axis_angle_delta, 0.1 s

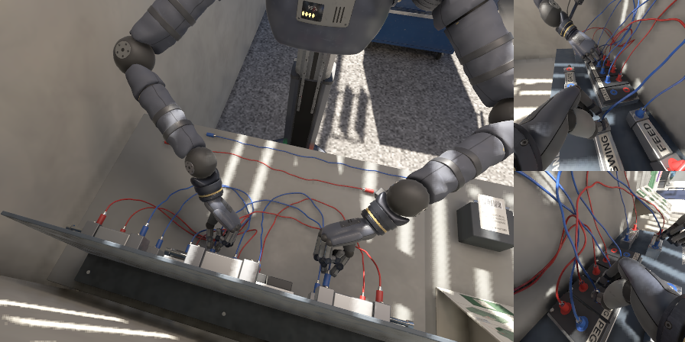R 626 -147 113, 76 -20 -62, 2 96 -29, 0, tips 15 35 125, 16 55 127, 6 43 74, -10 40 66, -21 39 60. L 632 125 193, 77 -2 -64, 2 100 0, 0, tips 15 -35 125, 16 -55 126, 6 -43 74, -10 -40 66, -22 -39 60. Base. Camera 780 11 848, -46 -13 -88, -24 97 -1

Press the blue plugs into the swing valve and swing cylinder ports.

right position: 0.0 0.0 0.0; rotation: -0.06 0.05 1.00 0.2; thumb: 0.1 0.5 -0.2; index: 0.1 -0.7 -0.3; middle: 0.0 0.0 -0.1; ring: 0.0 0.0 0.0; little: 0.0 0.0 0.0
left position: 0.1 0.1 0.0; thumb: 0.1 -0.6 -0.2; index: 0.1 0.8 -0.3; middle: 0.0 0.0 -0.2; ring: 0.0 0.0 -0.1; little: 0.1 0.0 -0.2
